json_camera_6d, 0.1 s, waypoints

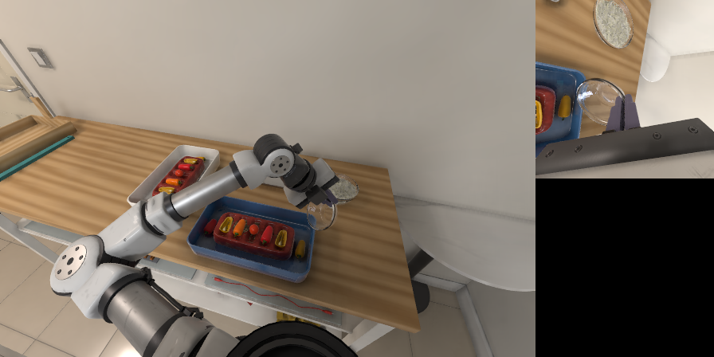R 158 55 534, 66 44 61, 71 -62 -33, 3. Base. Head 16 43. Camera 561, 0 -73 -68
{"arm": {"position": [0.158, 0.055, 0.534], "rotation": [-0.236, -0.654, 0.719, 0.714, -0.618, -0.329], "gripper": 0.003}, "base": [0.000, 0.000, 0.000], "head": [0.273, 0.749]}

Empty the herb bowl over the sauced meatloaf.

{"arm": {"position": [0.235, 0.058, 0.549], "rotation": [-0.237, -0.658, 0.714, 0.884, -0.450, -0.122], "gripper": 0.000}, "base": [0.000, -0.001, 0.000], "head": [0.272, 0.749]}
